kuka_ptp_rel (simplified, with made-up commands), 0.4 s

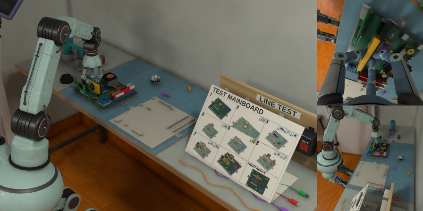R joints -27 15 94 -5 62 30, 426 216 70, -5 0 -100, 100 -3 -5, 14, tips 0 -20 145, 11 9 143, -5 9 145. Torso joints 110. Base. Camera -658 -1385 1148, 58 61 -54, 72 -69 0

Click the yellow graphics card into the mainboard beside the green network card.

PTP_REL {A1 -0.30, A2 -2.70, A3 0.29, A4 -0.15, A5 1.30, A6 0.17}
GRIP(45.0)
SET_thumb({thumb_x 0.0, thumb_y -13.1, thumb_z 1.5})
SET_index({index_x 13.5, index_y 6.0, index_z 3.6})
SET_middle({middle_x -24.4, middle_y 8.4, middle_z 0.7})
